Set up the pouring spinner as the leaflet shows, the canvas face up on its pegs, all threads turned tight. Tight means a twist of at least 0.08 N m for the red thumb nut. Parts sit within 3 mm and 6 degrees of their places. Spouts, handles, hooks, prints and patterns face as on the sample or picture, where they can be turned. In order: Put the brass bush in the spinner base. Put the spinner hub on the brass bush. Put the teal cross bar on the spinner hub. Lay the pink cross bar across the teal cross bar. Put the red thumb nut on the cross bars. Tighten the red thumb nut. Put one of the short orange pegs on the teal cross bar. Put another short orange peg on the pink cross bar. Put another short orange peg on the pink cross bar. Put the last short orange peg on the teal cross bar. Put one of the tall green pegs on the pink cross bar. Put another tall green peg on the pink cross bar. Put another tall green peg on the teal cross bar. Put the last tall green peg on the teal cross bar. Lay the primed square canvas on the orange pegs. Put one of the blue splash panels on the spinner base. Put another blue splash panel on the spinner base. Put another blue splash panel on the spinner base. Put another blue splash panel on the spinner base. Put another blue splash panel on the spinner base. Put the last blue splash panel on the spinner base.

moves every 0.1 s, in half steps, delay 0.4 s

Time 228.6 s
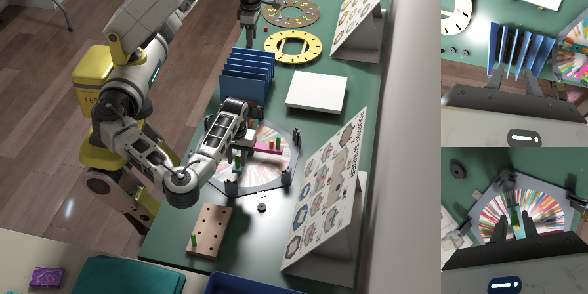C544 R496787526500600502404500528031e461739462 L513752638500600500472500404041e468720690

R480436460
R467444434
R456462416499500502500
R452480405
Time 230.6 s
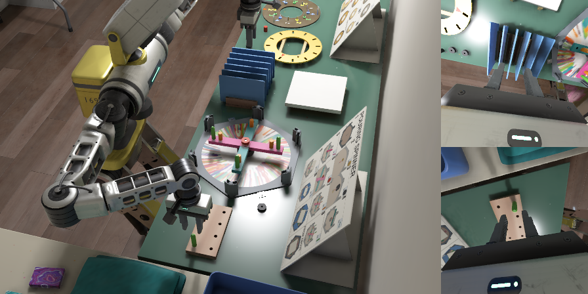C544 R464783462500600500404500528031e394728443 L513752638500600500472500404041e468720690

R500510500
R502524501499500502500
R500538503
R500546500
R500542500
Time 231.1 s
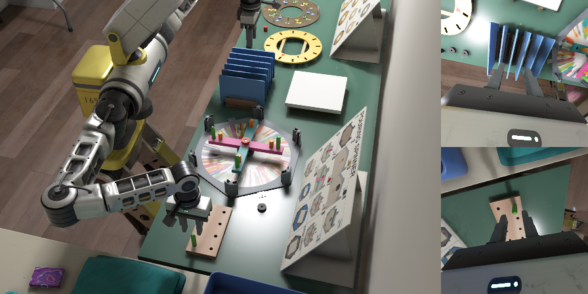C544 R464785462500600500404500528031e394728443 L513752638500600500472500404041e468720690

R500532500
R500516500
hold
hold
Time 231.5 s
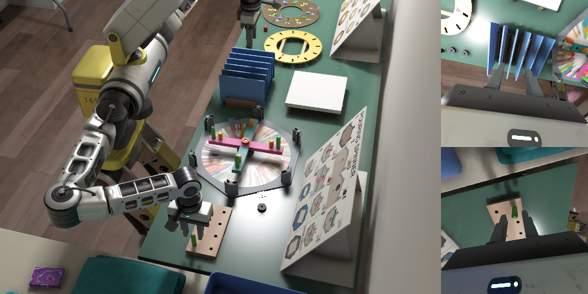C544 R464792462499600500404500528031e395729443 L513752638500600500471500404041e468720690

R500500500500500500469
hold
hold
hold
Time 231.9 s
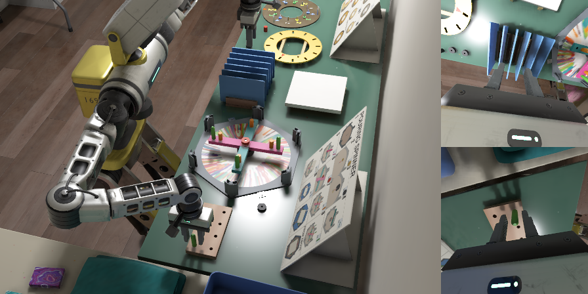C544 R464796462500600500404500528031e396729442 L513752638500600500472500404041e468720690

R500498500
R500486500
R500468503
R507446518
R515430537
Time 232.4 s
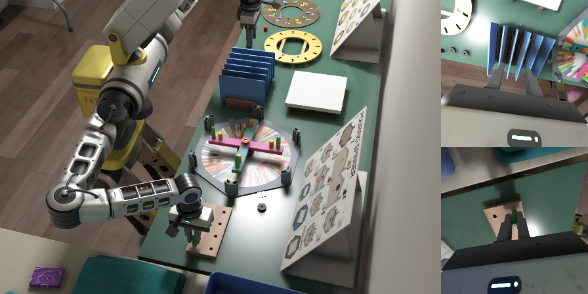C544 R464796462500600500404500528012e396729442 L513752638500600500472500404041e468720690

R527430561
R533440578
R539450590e595508494 Le500502500
R540458596e607502501
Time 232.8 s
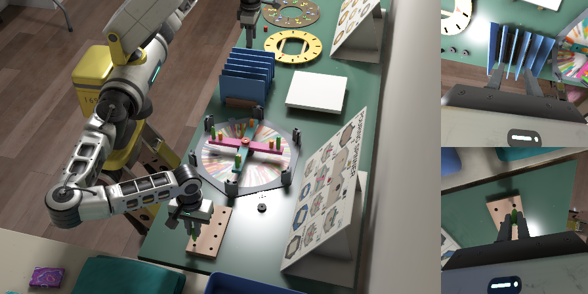C544 R465787465500600500404500528012e396729442 L513752638500600500472500404041e468720690

R540466599e616498510
R540472599 Le497494500
R542474600
R543476601
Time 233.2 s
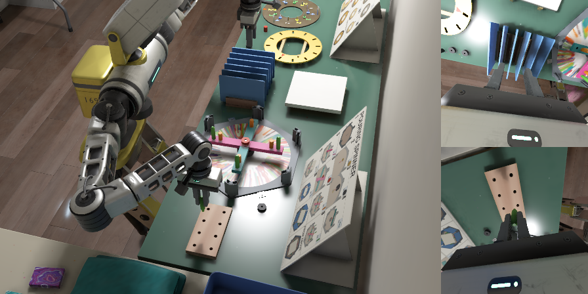C544 R472775482500600499404500528012e411731441 L513752638500600500471500404041e468720690

R543482601
R542484603e601480559
R542488603e593470569
R542488603
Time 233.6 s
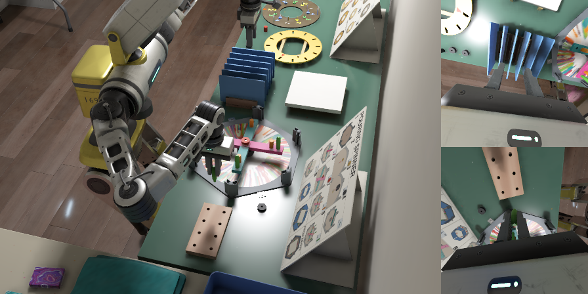C544 R480769503499600499404499528012e436730446 L513752638500600501472501404041e468719690

R544492604
R544494604
R542498603
R542502603
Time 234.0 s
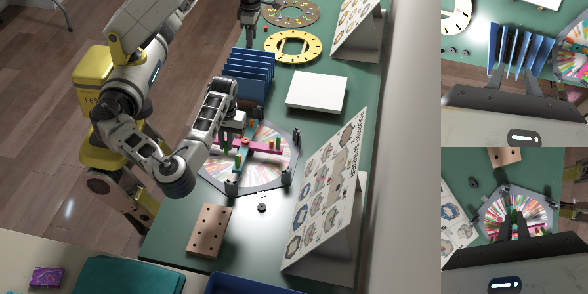C544 R490766525499600499404499528012e458726459 L513752638500600500472500404041e468719690

R542508603
R543514601
R542522600
R541534594
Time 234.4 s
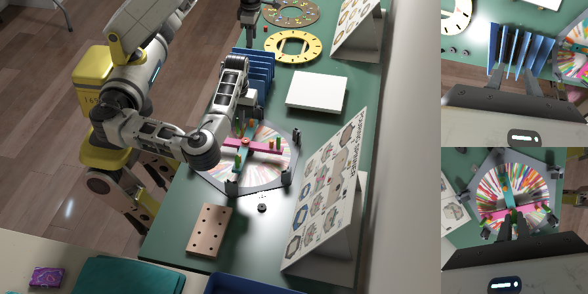C544 R498765547499600499404499528012e474723478 L513752638500600500472501404041e468719690

R531546574
R522554550
R512548524
R505536506
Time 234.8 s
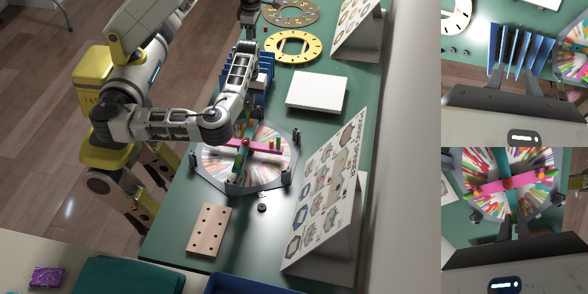C544 R507768569499600499404499528012e483723499 L513752638500600501472501404041e468719690

R500522500
R500512500
hold
hold
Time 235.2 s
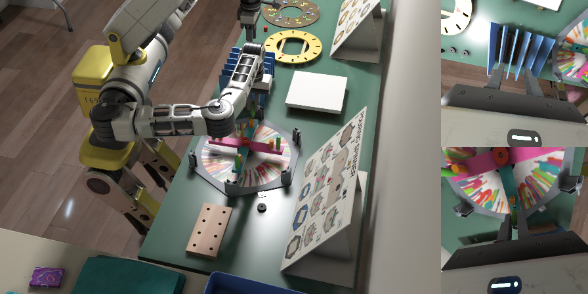C544 R511778578499600499404500528012e485727511 L513752638500600500471500404041e468719690

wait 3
R500506500496500502500
R499514502492500501500
R498520503492500501500
R499524502494500501500
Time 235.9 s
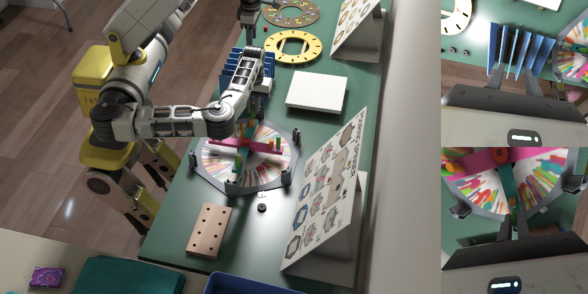C544 R511781578500600500404500528012e485729511 L513752638500600500472500404041e468719690

R500526500
R502522501
R500514500
hold
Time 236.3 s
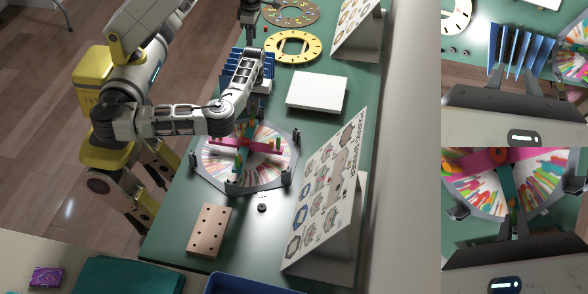C544 R511784578499600495404500528012e485730514 L513752638500600500472500404041e468719690

hold
R500512500
R500518500497500500500
R500524500496500502500
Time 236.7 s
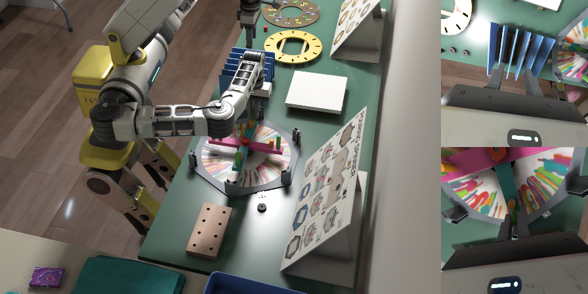C544 R511787578499600494404500528012e485731515 L513752638500600500472500404041e468719690

R500528500
R499530502499500502500
R499534502499500502500
hold
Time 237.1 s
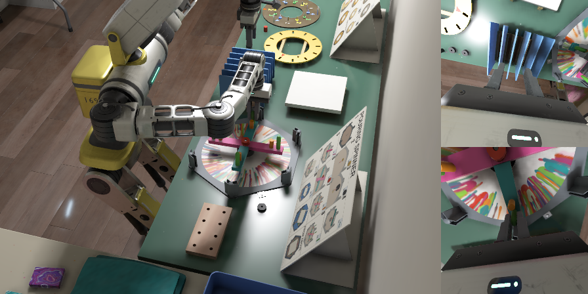C544 R511788578499600493404501528012e485732515 L513752638500600500472500404041e468719690

hold
R500530500
hold
hold
